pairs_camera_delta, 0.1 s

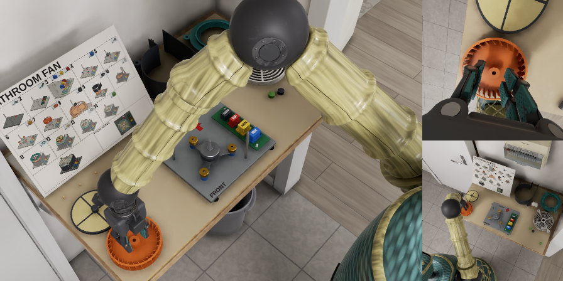R -195 234 1182, -1 59 80, 69 -58 44, 40. Base. Camera 2008, 0 -60 -80

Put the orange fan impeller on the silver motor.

position x=+0 y=+1 z=+2 | base forward=+0 left=+0 turn_left=+0.0
